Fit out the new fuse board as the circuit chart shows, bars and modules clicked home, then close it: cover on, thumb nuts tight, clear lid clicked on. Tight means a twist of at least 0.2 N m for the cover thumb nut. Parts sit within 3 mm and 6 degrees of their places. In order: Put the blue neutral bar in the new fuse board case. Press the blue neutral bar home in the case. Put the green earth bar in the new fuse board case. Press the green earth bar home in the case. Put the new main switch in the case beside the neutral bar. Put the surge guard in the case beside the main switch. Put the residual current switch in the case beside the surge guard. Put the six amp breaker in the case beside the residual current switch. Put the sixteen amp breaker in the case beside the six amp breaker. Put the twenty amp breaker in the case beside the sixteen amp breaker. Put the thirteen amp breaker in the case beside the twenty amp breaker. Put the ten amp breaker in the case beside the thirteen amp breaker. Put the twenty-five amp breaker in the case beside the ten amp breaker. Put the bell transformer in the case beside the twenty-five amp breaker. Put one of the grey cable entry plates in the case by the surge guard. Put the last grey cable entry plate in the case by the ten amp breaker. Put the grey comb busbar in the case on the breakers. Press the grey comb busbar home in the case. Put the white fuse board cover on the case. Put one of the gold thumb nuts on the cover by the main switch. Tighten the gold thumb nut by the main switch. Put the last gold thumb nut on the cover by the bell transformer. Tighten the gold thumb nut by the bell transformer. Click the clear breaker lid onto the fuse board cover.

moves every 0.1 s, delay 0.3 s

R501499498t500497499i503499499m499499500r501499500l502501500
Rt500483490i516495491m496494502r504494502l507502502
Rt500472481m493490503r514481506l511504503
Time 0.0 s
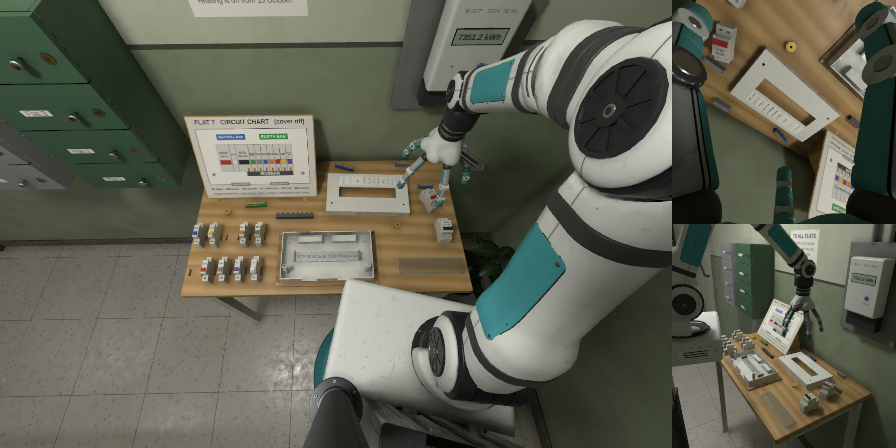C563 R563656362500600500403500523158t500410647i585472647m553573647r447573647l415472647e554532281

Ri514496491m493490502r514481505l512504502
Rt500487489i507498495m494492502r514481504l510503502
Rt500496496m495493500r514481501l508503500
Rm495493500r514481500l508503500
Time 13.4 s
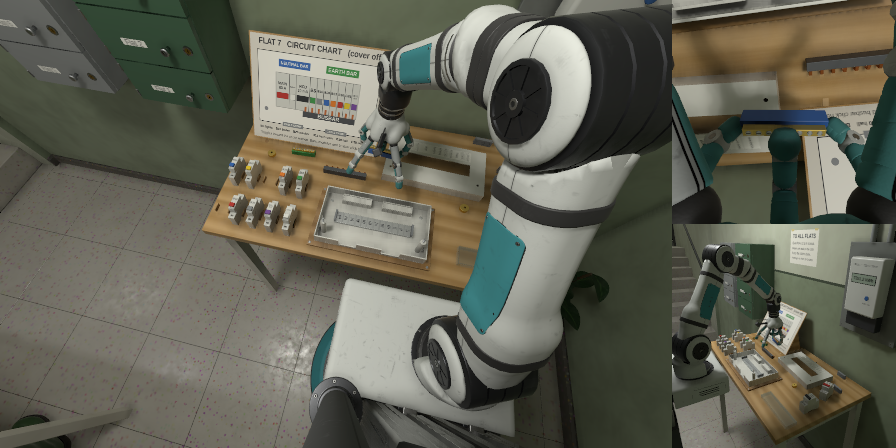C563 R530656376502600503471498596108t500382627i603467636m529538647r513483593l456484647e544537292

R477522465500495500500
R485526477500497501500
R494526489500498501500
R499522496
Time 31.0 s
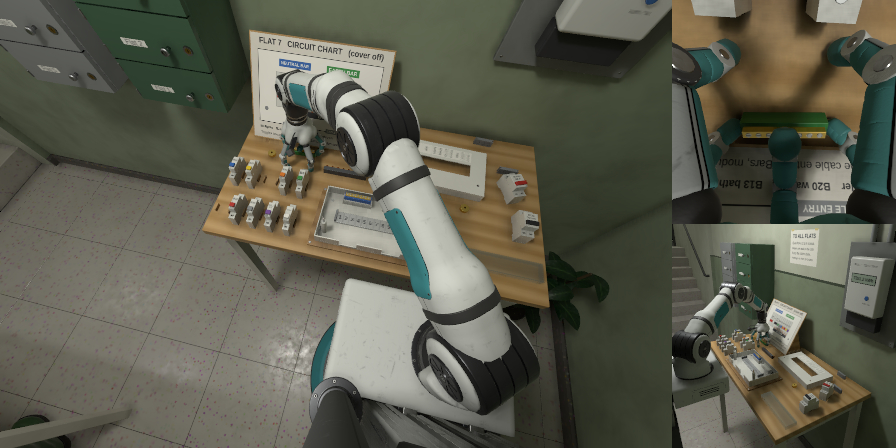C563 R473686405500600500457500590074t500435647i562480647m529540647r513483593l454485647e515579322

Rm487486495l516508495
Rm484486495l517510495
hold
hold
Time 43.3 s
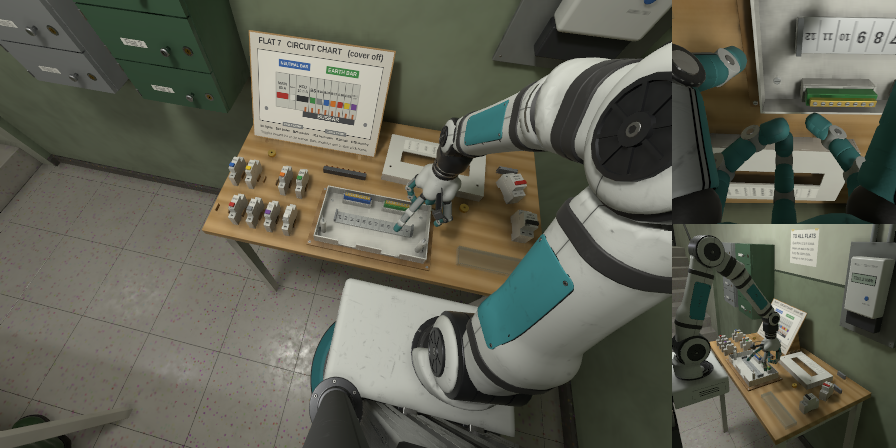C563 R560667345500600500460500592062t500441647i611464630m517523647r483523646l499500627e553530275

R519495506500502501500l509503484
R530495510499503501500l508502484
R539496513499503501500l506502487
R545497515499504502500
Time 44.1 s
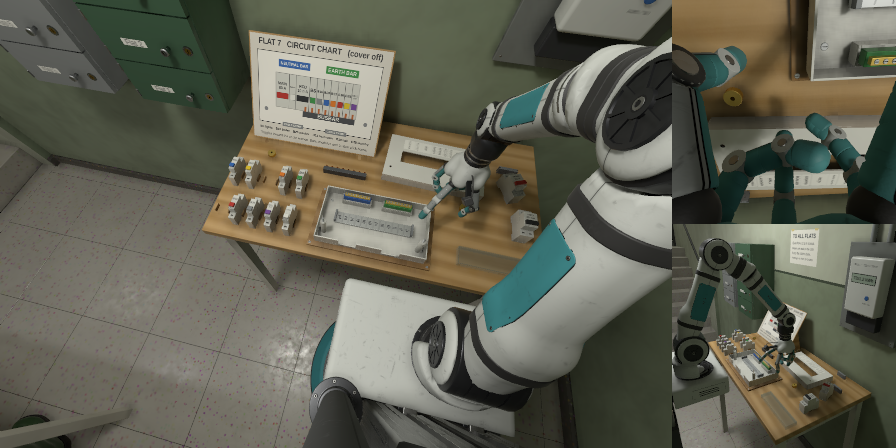C563 R580665352496600499467500594062t500441647i611464630m517523647r483523646l519506594e559532281

R549497517499505501500
R549497517499505502500
R549497517500505502500
R549497517500505501500
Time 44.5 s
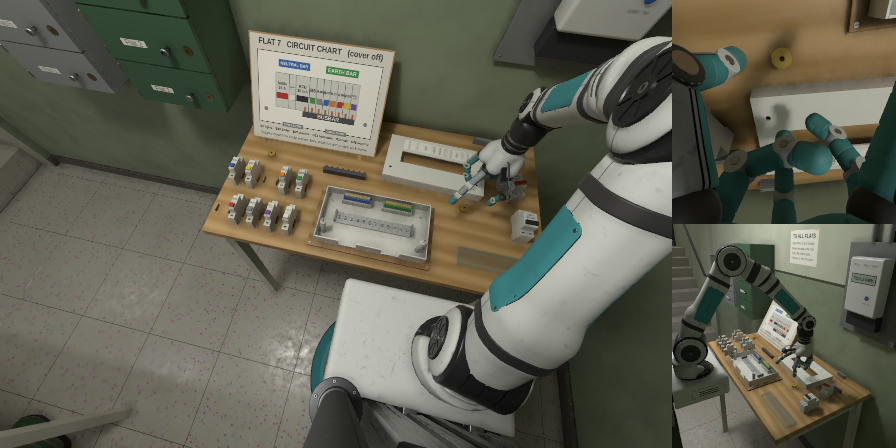C563 R601664360494600498473500596062t500441647i611464630m517523647r483523646l520507593e569537288

R548498517500504501500
R540503514500504501500
R530508510500503501500
R516510505501502500500
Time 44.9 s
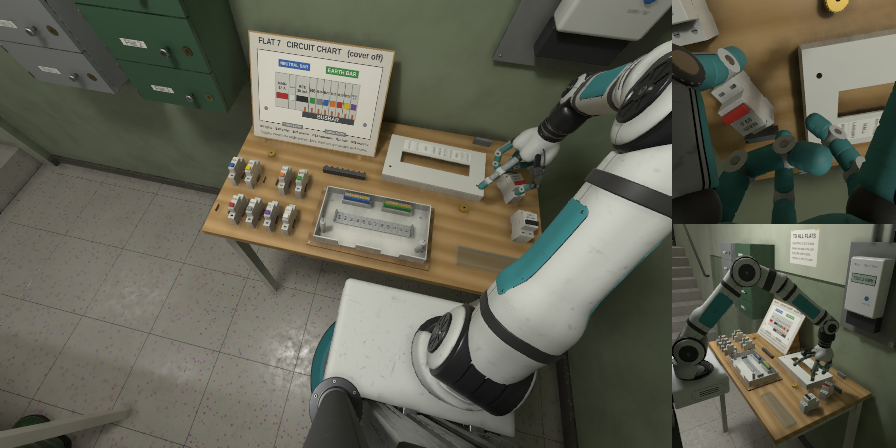C563 R623663368490599498480500598062t500441647i611464630m517523647r483523646l520507593e580545296

R506510501501502500500
R501506500
hold
R499500499
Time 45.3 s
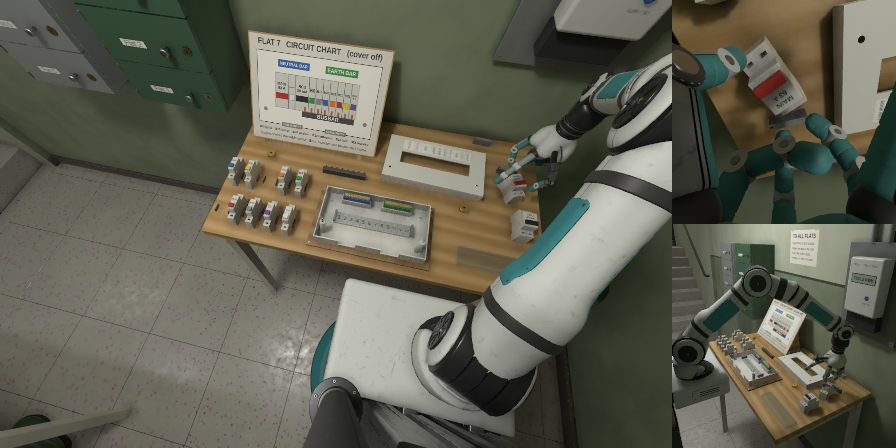C563 R634667371488599498484500599062t500441647i611464630m517523647r483523646l520507593e588554301

hold
hold
hold
R499499500
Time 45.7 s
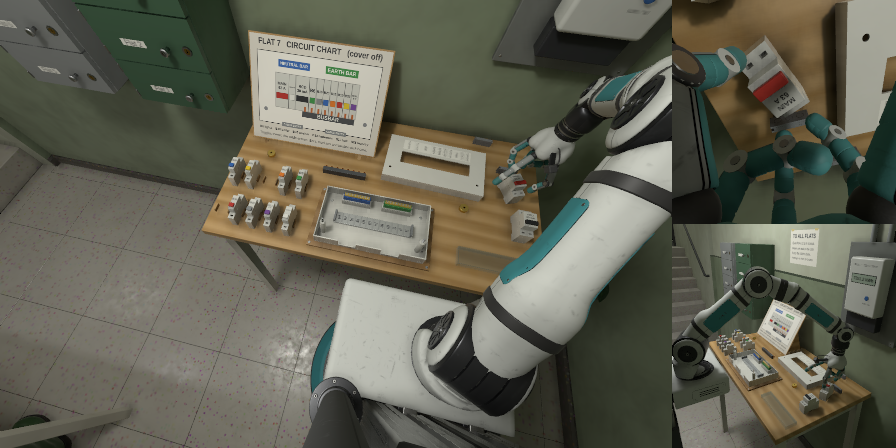C563 R634668372488599498485500599062t500441647i611464630m517523647r483523646l520507593e589554302

hold
hold
R499499499
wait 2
R499504499
R498509500
R498512500
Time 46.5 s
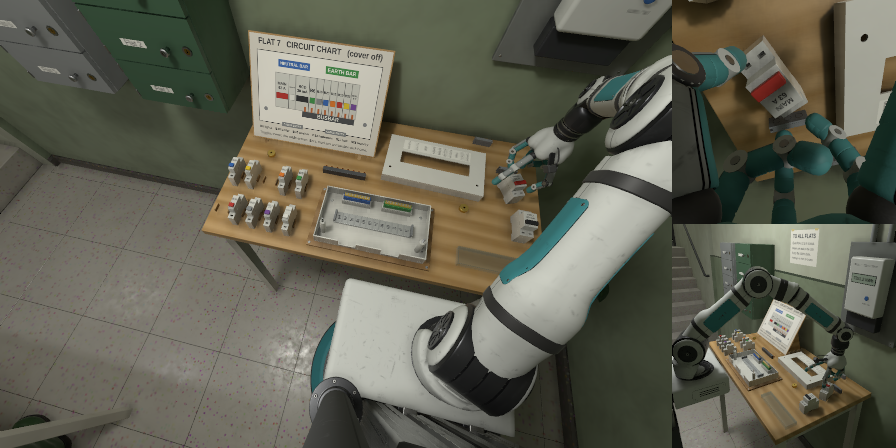C563 R634668372488599498485500599062t500441647i611464630m517523647r483523646l520507593e588554302

R499513499
R500511498
R500507497
R500503498
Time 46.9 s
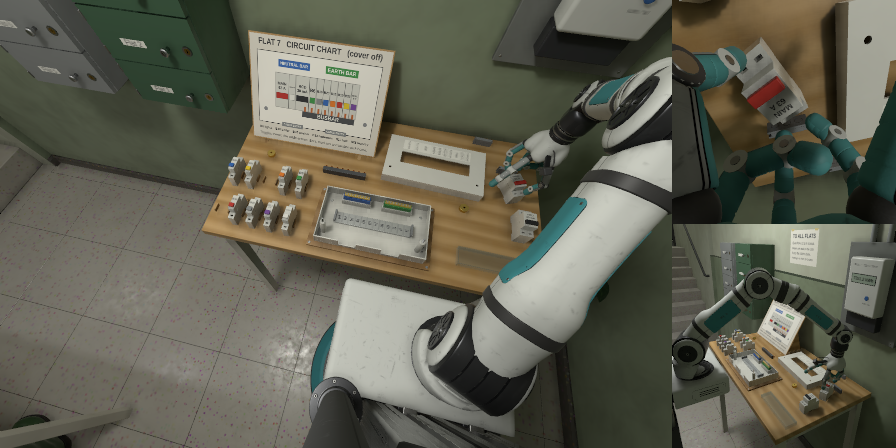C563 R633672372488599498485500599062t500441647i611464630m517523647r483523646l520507593e589556303

hold
hold
hold
Rt500523500m495493500r505493500
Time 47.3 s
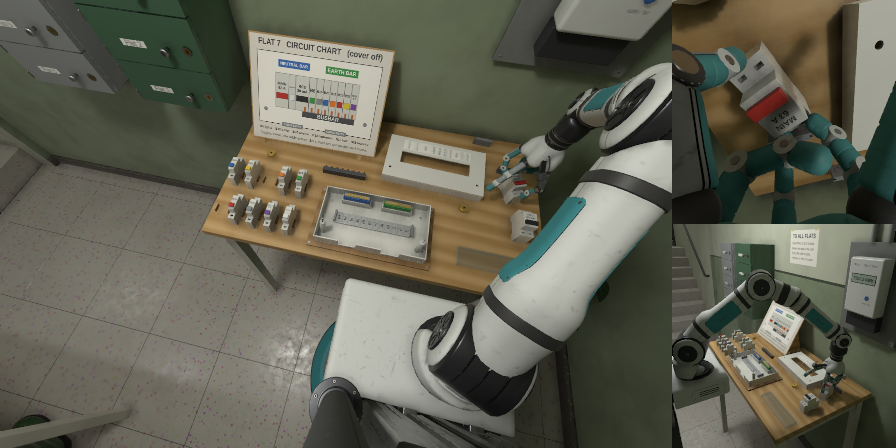C563 R633676372488599498485500599062t500441647i611464630m517523647r483523646l520507593e590557304

hold
hold
hold
Rt500507499m498497499r502497500
Rt500510498m497495498r502495499
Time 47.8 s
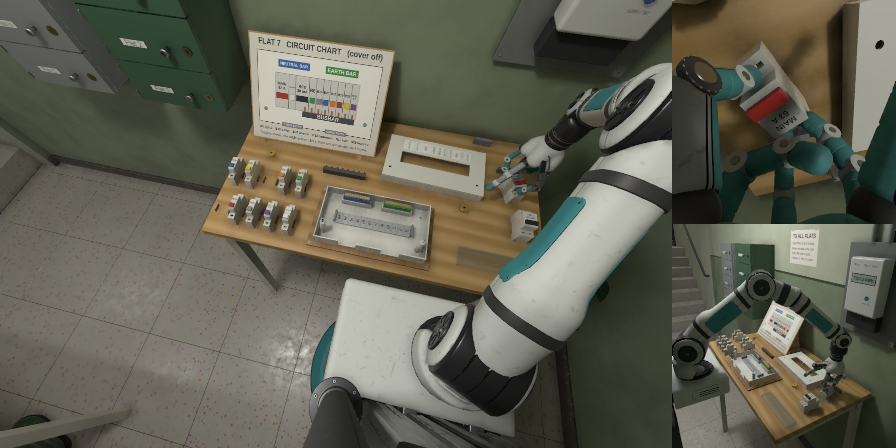C563 R633676372488599498485500599041t500460647i611464630m513518647r487518647l520507593e590557304

Rt500512497m496494497r503494498
Rt500514496m495492496r503492497
Rt500515495m495490495r504491496
Rt500516494m495489494r504490495
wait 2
R499488499
R496477498
R486471496500501500500
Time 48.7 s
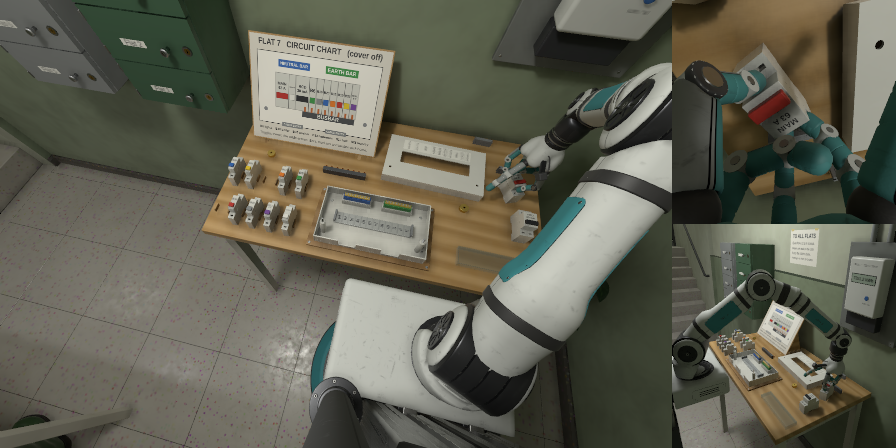C563 R633676372488599499485500599038t500462647i611464630m512518647r488518647l520507593e590557304

R473472493500503500500
R460479491500504500500
R451489490500504500500
R449494489500504500500
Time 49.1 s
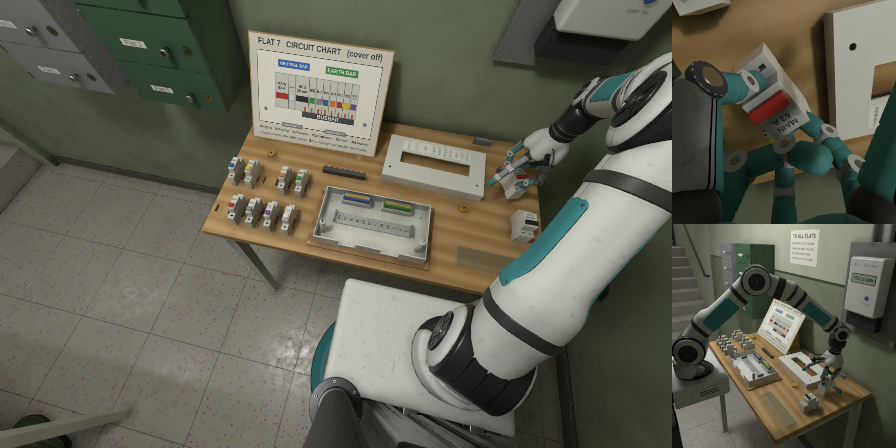C563 R629667370488599499486500599038t500462647i611464630m512518647r488518647l520507593e587553301

R449495489500504500500
R449495489500504501500
R449495488499505501500
R449495488499505501500
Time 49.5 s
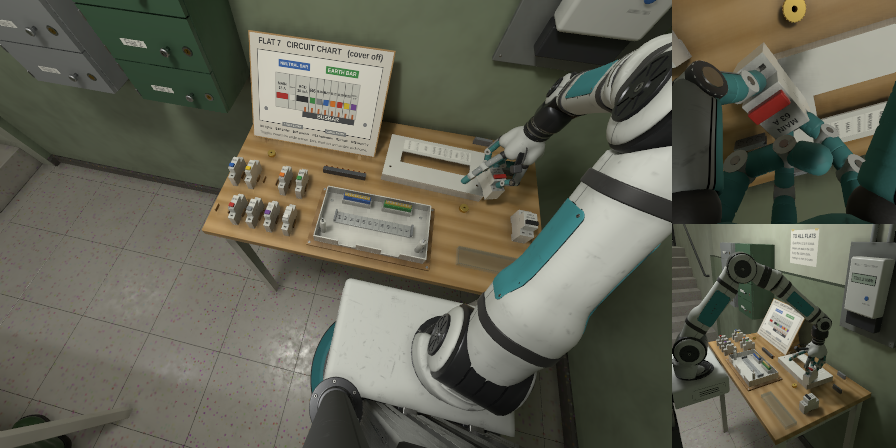C563 R608662367489599500493499600038t500462647i611464630m512518647r488518647l520507593e576543294

R449495489500504501500
R449495489500504500500
R449495488500504500500
R449495488500504501500
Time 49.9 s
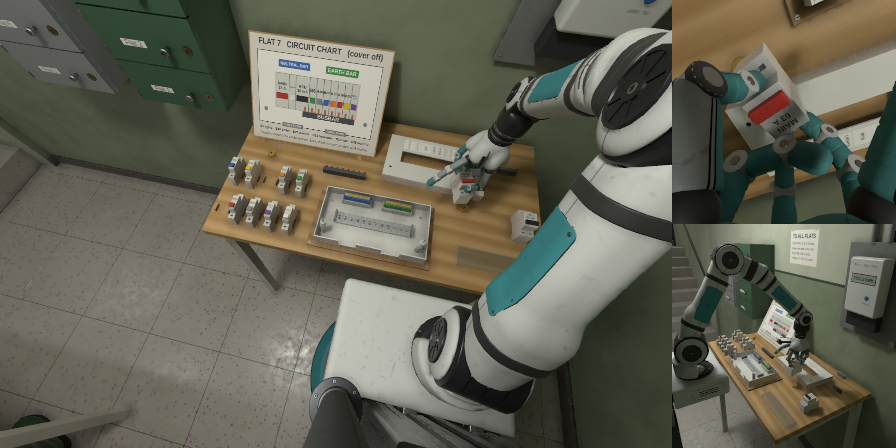C563 R585661362489599500500500600038t500462647i611464630m512518647r488518647l520507593e565536288

R450495488500504501500
R450495489500504501500
R450495489500504501500
R449495488500505501500
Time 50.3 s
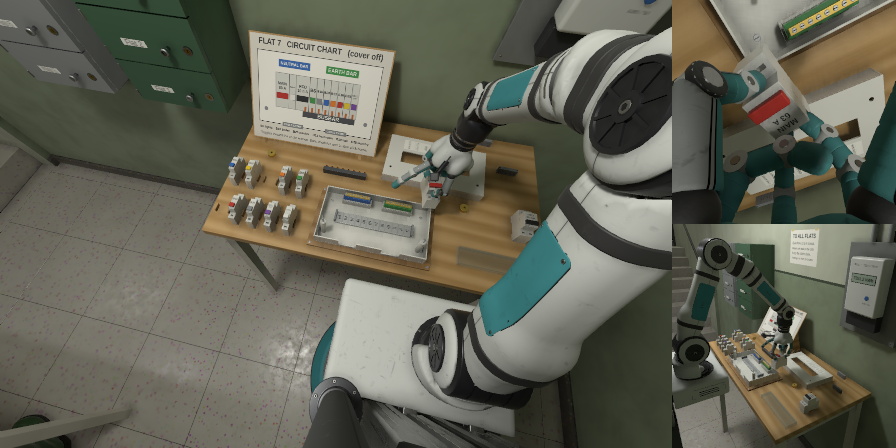C563 R562659358489599501506500600038t500462647i611464630m512518647r488518647l520507593e557532281

R449495488500505501500
R450495489500504501500
R450495489500504501500
R450496489500504501500
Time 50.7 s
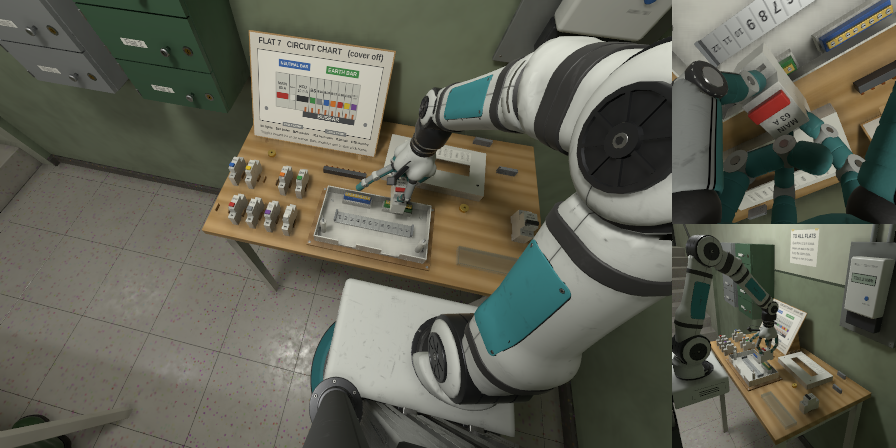C563 R540658353490599502513500599038t500462647i611464630m512518647r488518647l520507593e550530275

R452500489500504501500
R463508491500503501500
R476515495500503502500
R489516498
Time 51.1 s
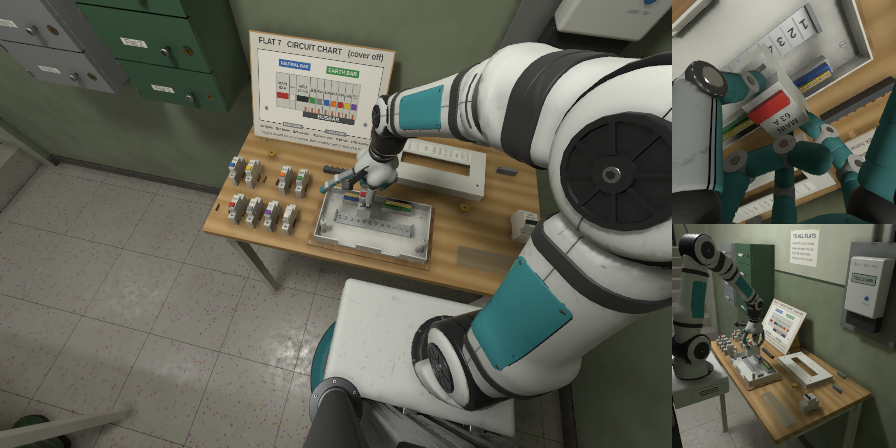C563 R517656349490599503520499598038t500462647i611464630m512518647r488518647l520507593e546529272

R498513499
R501506499
R501501499500500500500
hold
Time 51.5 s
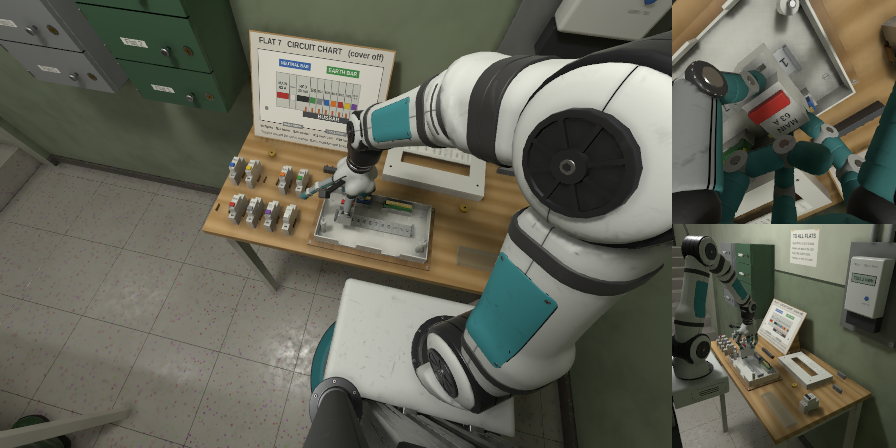C563 R508663347489599503523500597038t500462647i611464630m512518647r488518647l520507593e542531275

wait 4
R502498499
hold
hold
hold
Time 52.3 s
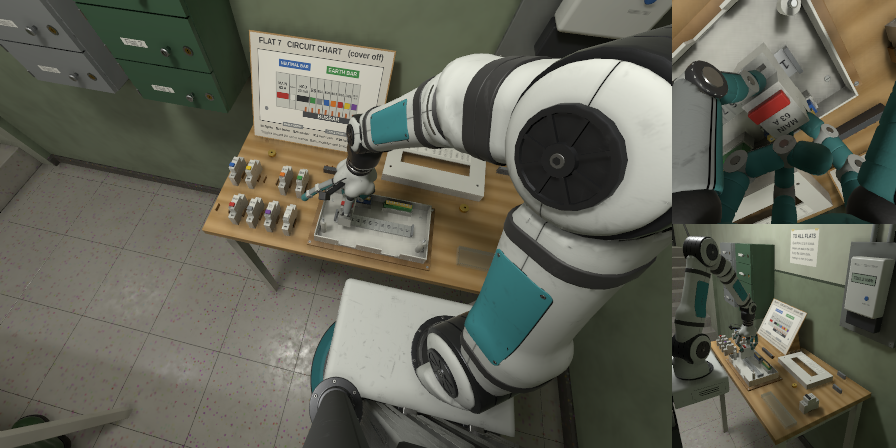C563 R508664347489599503523500597038t500462647i611464630m512518647r488518647l520507593e541531277

R497504498
R493510498500499499500
R493512499
R496510500
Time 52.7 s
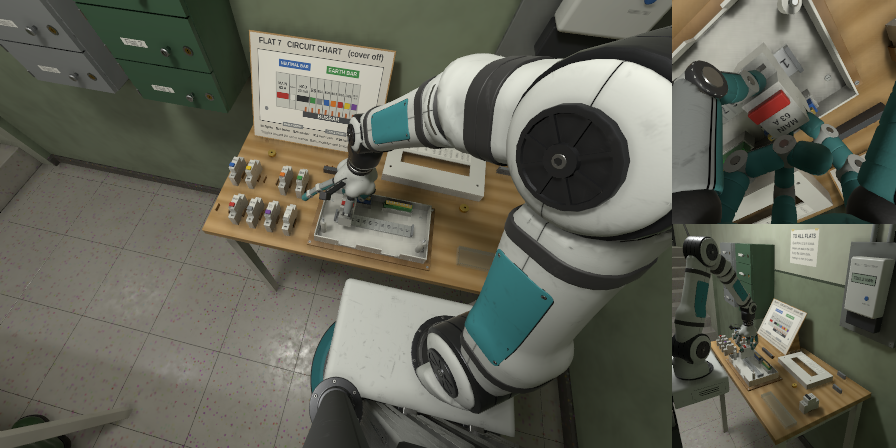C563 R508664347489599503523500597038t500462647i611464630m512518647r488518647l520507593e541531276

R499509499
R500508499
R500508499
R500510499t500501499m500497500r501497499
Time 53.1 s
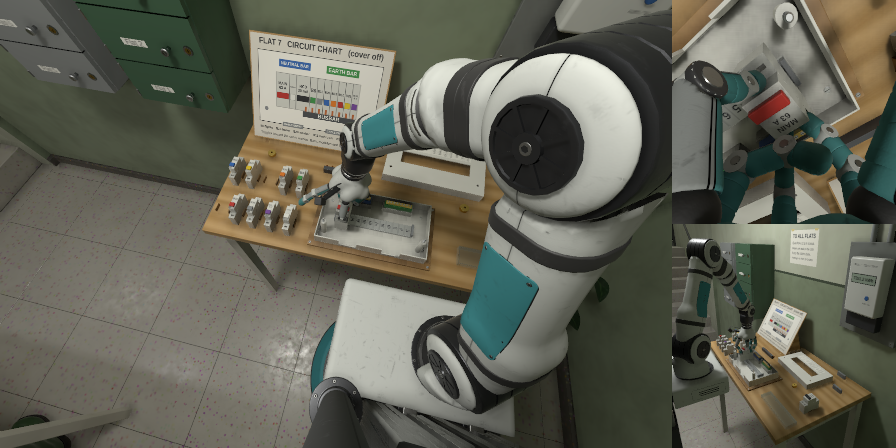C563 R506670347490599503522500597038t500462647i611464630m512518647r488518647l520507593e539533280

R501512499t500502499m500495499r501496498
R501513499t500503499m500494499r501495498
R501512498t500507498m500493498r501495499
R501510498t500510499r501495501
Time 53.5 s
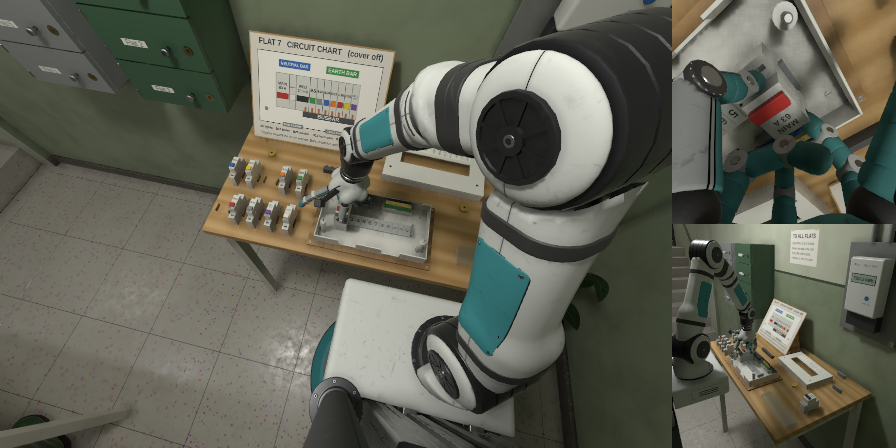C563 R505673348490599503522499597038t500461647i611464630m512518647r488517646l520507593e537534283

R501505498t500513499m499494497
R500500497
R500500497
Rt500503498m499499499r500500499
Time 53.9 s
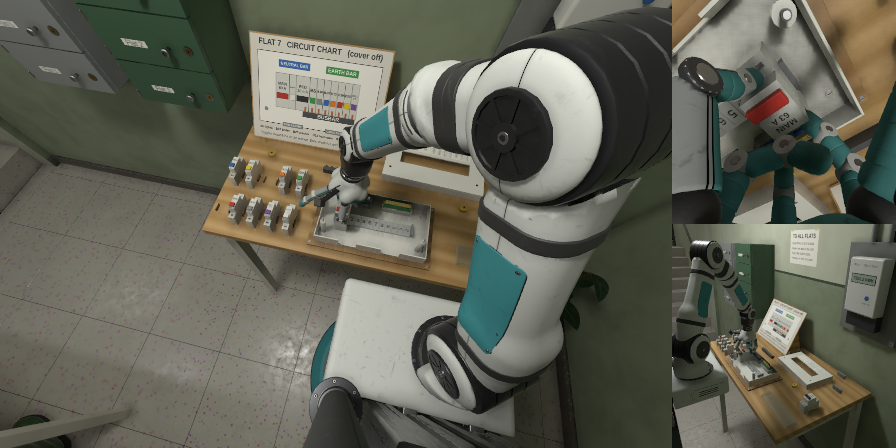C563 R505673349490599502523500597038t500460647i611464630m512516647r488516646l520507593e537534285

R501501499t500505497m499498499r500499498
Rt500506495m499496498r500498497
Rt500491498m502502499r495505499
Rt500473499m505505499r494507499
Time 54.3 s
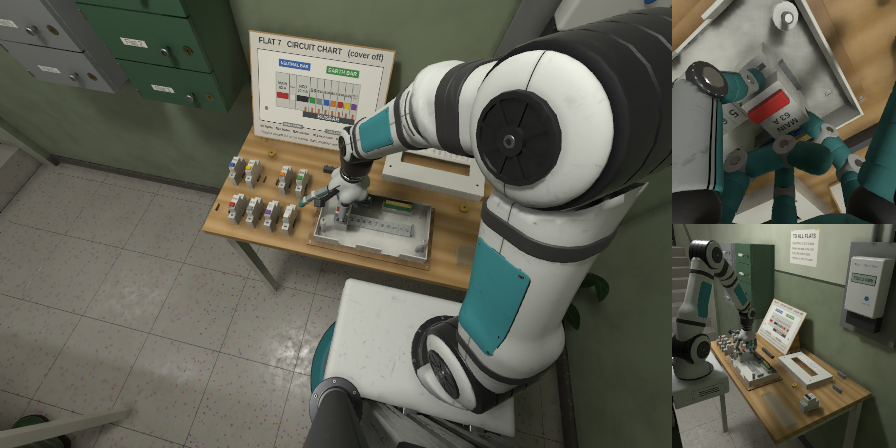C563 R505672348490599503522500597039t500461648i611464630m512518647r488518647l520507593e538534283

Rt500466500m507508500r493508500
R501500499t500476500m504506501r492511502
Rt500496500m500501501r494509504
Rt500507501m498498501r499504504
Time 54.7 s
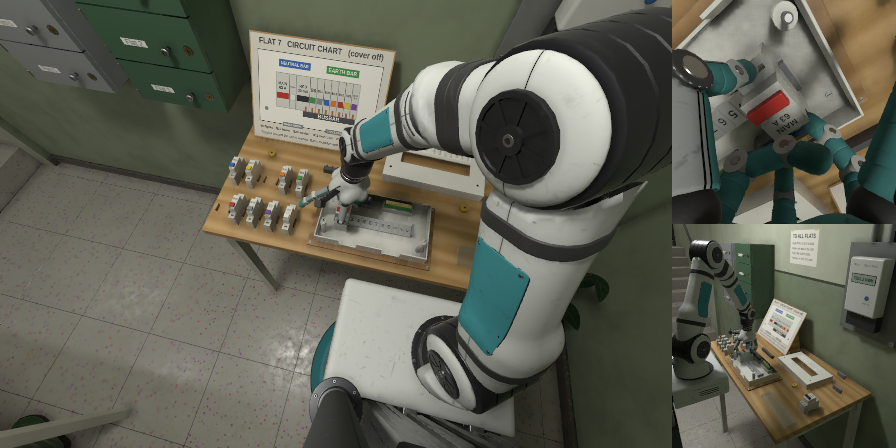C563 R505672348490599503522500597056t500444646i611464630m515521646r484522645l520507593e538534283

Rt500509501r505497503
Rm498498500r508494501
Rr508494501
Rr509493500
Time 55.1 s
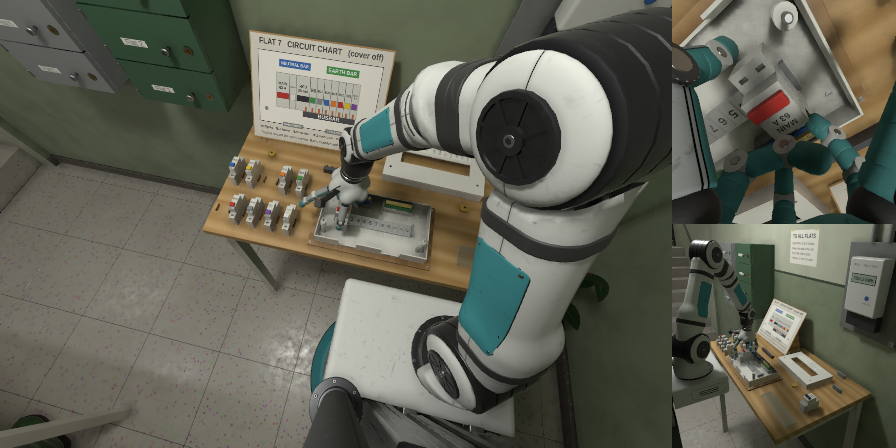C563 R506672348490599503522499597067t500434647i611464630m516523648r482525647l520507593e538534283

Rr509494498
Rr509495496
Rr506499496
R500499498r497506499
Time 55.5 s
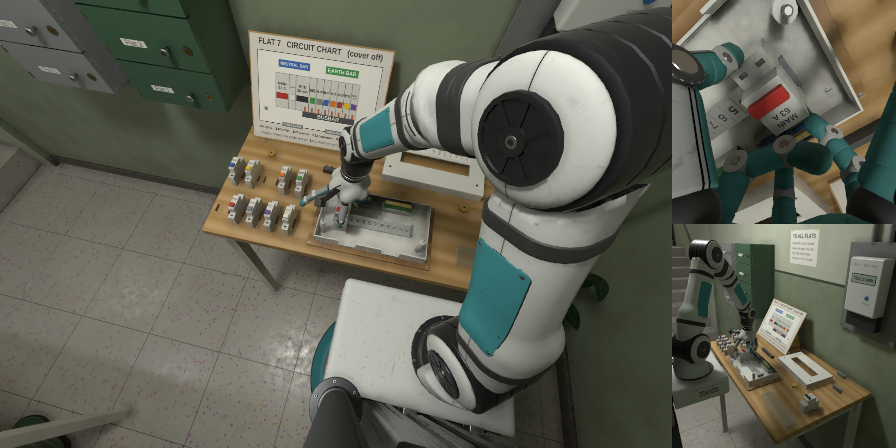C563 R506672348490599504523499597060t500438647i611464630m515522647r485521649l520507593e537534283

R500488498r493506499
R498477499500500500500r490507501
R486472499t500501500m501500500r494502501
R473474499t500502500m501501500
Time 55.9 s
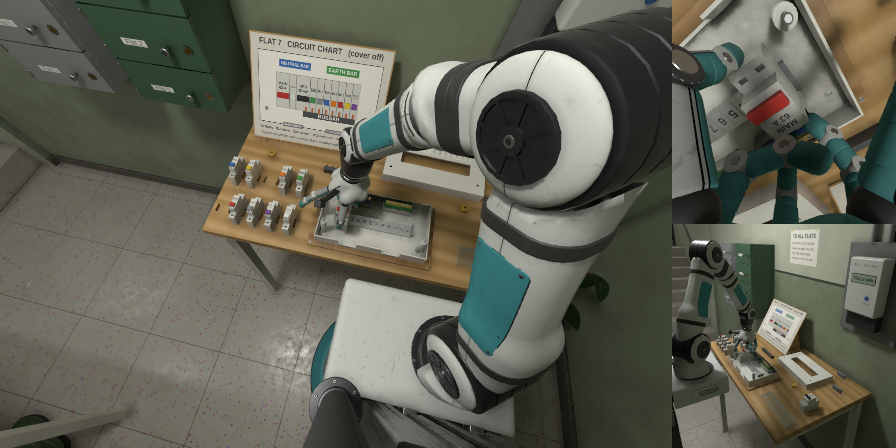C563 R506672347490599503522500597058t500438647i611464630m515522647r490521646l520507593e538534283

R459484499r500499501
R451496499500501501500m501501499
R448502499t500501500r501499500
R449504499
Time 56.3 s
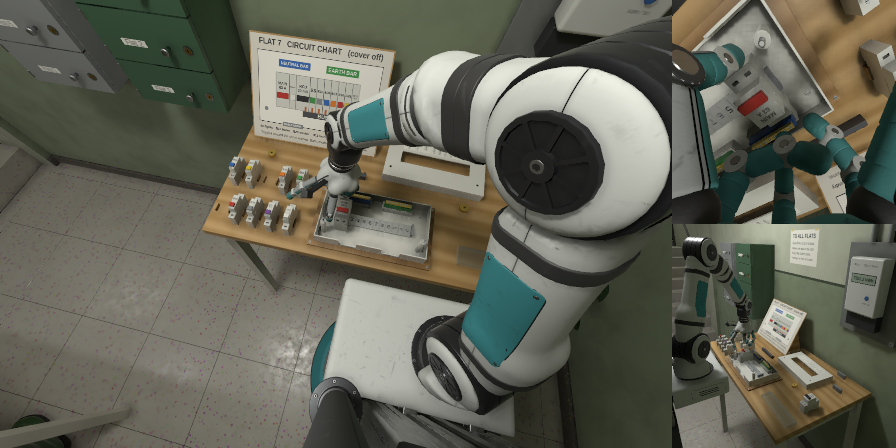C563 R497661348490599503522499597062t500439647i611464630m515522647r482524647l520507593e538532277

R458507499
R470511499
R485513499500500502500
R495512499
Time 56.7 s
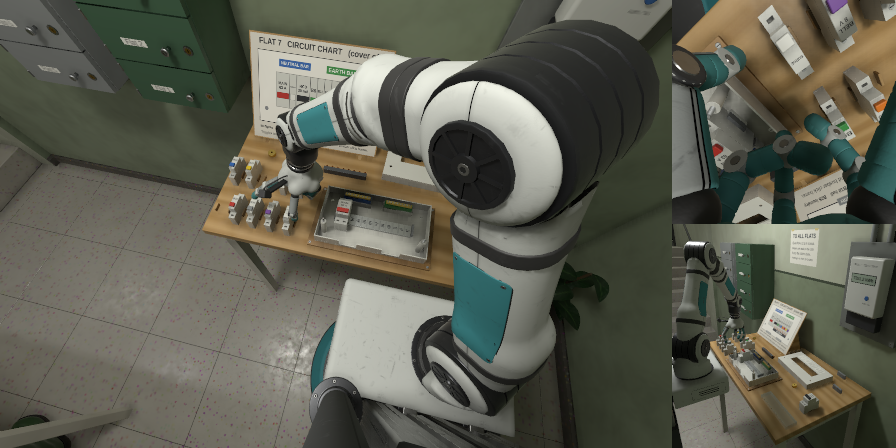C563 R474662348490599503523499597062t500440647i611464630m516523646r483524647l520507593e529535281

R500507499
hold
R501499499500500500500
hold
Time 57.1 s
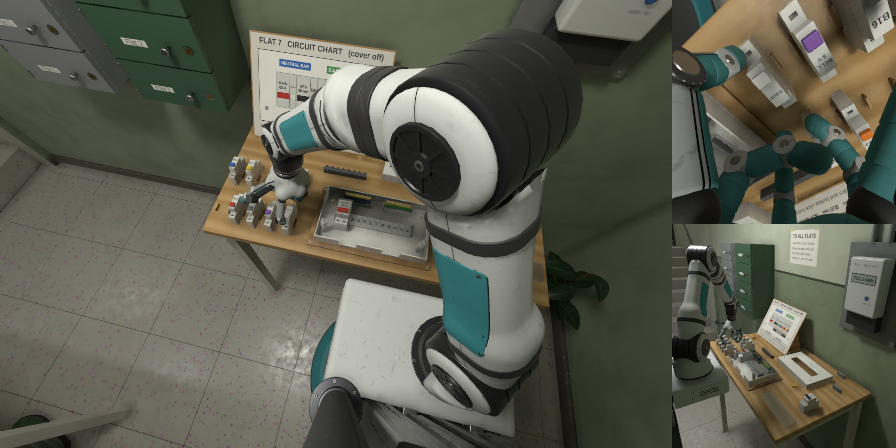C563 R468668348489599503523500597062t500440647i611464630m516523646r483524647l520507593e523539285

Rm495492501r506491500
Rr505492501
Rm494492500r506492500
Rm496495499r504495499
Rm498497499
hold
